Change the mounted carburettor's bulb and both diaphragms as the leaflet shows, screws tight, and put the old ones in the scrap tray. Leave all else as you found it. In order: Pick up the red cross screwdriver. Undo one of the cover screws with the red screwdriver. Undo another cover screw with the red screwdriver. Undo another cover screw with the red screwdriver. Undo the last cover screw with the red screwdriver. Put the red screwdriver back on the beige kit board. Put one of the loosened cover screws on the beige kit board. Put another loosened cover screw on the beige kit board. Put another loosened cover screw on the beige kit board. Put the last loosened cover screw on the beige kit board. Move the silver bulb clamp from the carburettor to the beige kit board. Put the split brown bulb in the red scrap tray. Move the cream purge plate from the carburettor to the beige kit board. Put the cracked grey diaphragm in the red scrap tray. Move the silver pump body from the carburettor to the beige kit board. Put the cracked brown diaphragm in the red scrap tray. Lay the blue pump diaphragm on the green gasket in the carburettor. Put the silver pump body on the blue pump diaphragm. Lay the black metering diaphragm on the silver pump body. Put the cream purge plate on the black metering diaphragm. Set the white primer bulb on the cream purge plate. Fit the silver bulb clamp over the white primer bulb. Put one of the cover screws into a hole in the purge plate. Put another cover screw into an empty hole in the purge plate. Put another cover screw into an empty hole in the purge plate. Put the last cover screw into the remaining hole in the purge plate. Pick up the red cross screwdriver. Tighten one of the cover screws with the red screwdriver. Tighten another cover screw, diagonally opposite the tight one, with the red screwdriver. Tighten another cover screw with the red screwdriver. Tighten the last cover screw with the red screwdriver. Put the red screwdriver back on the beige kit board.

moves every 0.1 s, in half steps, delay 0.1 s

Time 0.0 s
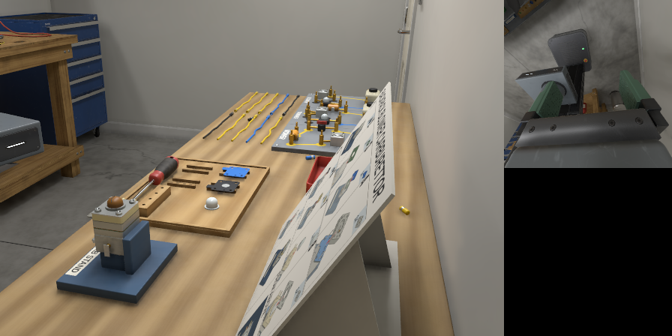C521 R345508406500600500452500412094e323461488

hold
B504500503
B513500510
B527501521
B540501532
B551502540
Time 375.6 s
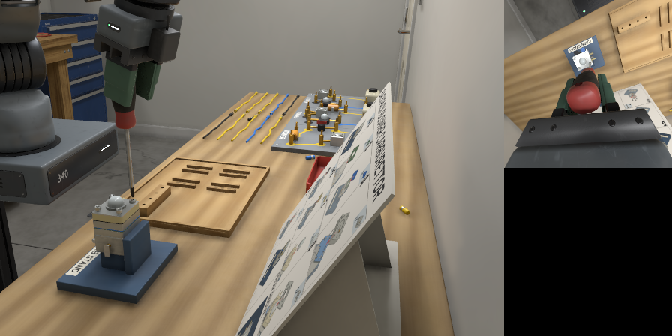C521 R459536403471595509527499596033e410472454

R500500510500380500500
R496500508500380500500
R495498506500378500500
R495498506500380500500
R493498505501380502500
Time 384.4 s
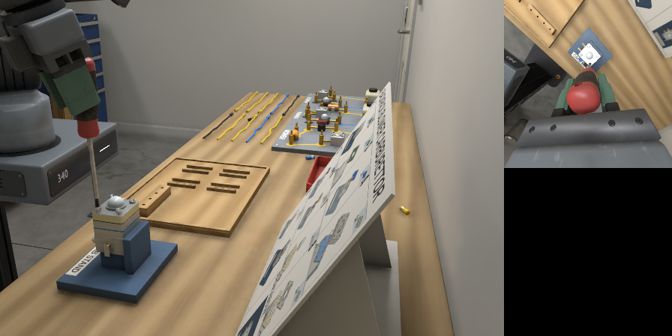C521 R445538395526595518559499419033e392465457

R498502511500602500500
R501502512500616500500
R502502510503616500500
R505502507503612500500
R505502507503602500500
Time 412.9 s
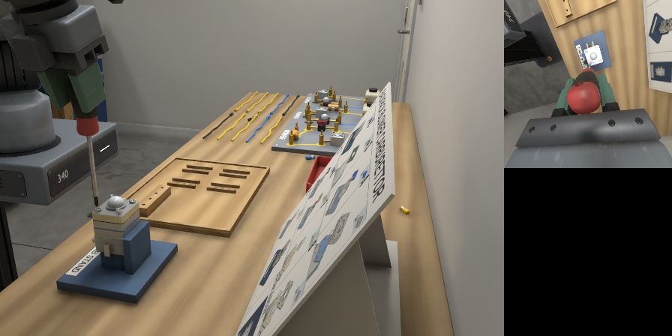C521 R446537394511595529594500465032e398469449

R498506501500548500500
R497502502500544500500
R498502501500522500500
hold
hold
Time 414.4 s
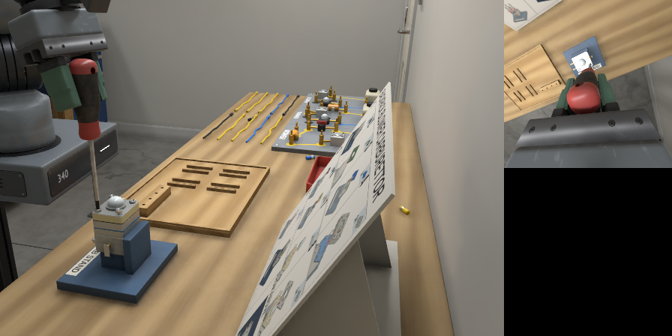C521 R446538398524595479438498422032e386461472

R507502503503598498500
R508502501503600498500
R507502500503604498500
R506502498503610498500
R504502499500608497500
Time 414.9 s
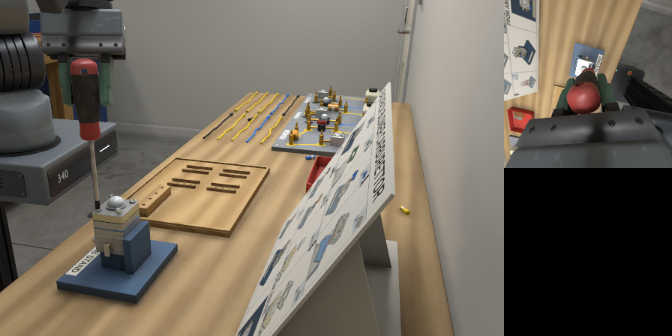C521 R447538398499595468400499499032e391462469

R502502499500572497500
R500502500502532499500
hold
hold
R500502500500494500500
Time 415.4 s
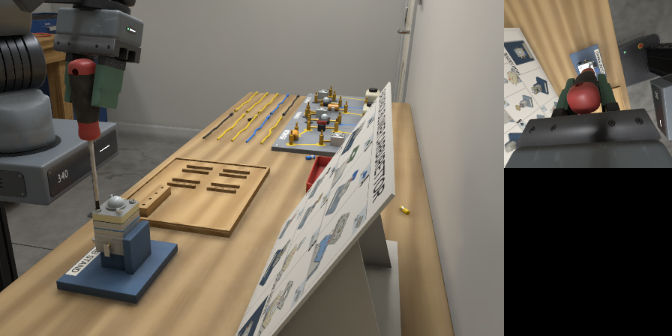C521 R448538398488595471408500539032e395463466

R498500501500486500500
R499492498503488500500
R499482498503486500500
R497472500501452502500
R494470502500410500500
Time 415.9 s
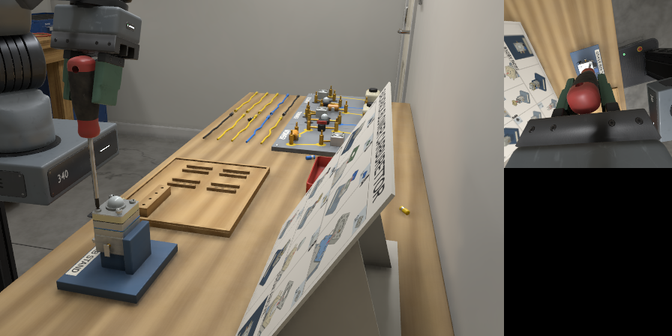C521 R448536398491595470404500527032e392462468

R494476499499394498500
R498488497500392500500
R504496495500394500500
R509496491500394500500
R512496489498392501500
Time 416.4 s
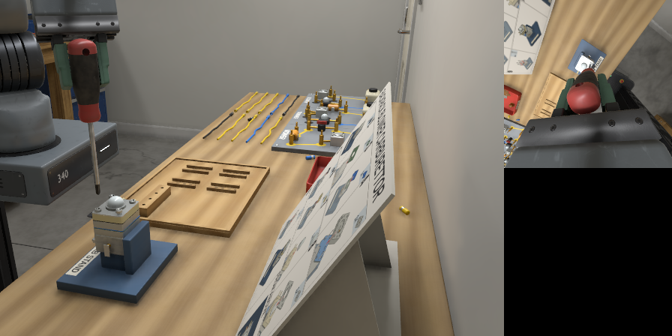C521 R447532397520595475421500438032e386461472

R518498487498390501500
R518502487500388500500
R518502487499386498500
R516502488499384498500
R513504491500382500500
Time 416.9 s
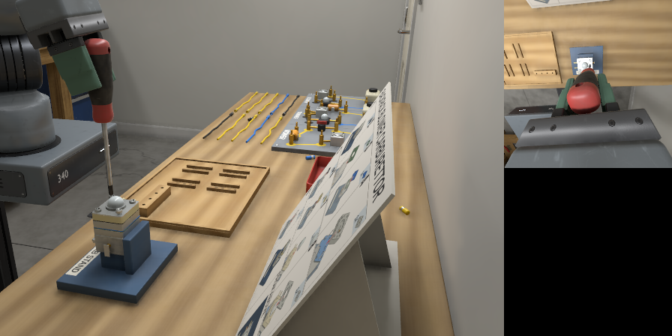C521 R452532394532595503510499401032e392464460

R509510491500396500500
R505516494499418498500
R502514496499448498500
R500508500500476500500
hold
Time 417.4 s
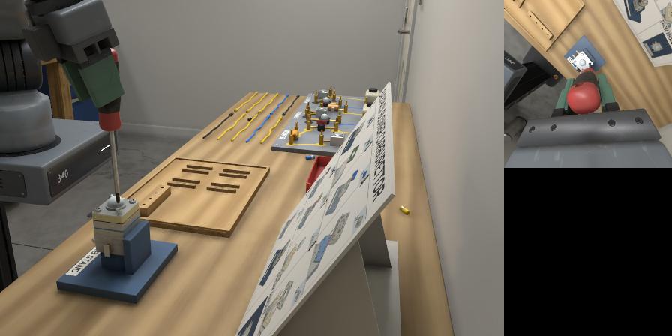C521 R453535392522595523574499433032e398469450

hold
hold
R500504500
R500508500
R500512500
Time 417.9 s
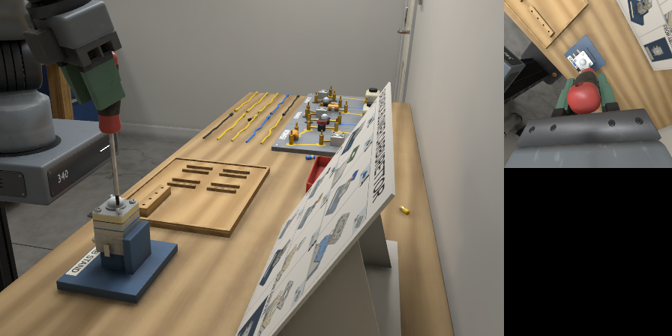C521 R453536393522595523575499433032e398469450

R500514500500504500500
R500510500500520500500
R498504501500540500500
R498502504500550500500
R498502504500558500500
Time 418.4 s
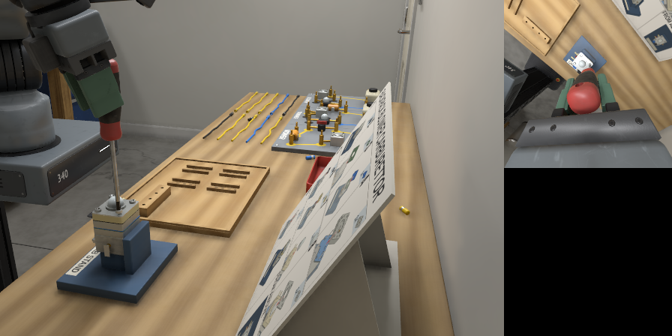C521 R453538393527595518557499418032e396467453

R499502508500578500500
R498502511501600502500
R501502512501612502500
R502502510503614500500
R505502507503610500500
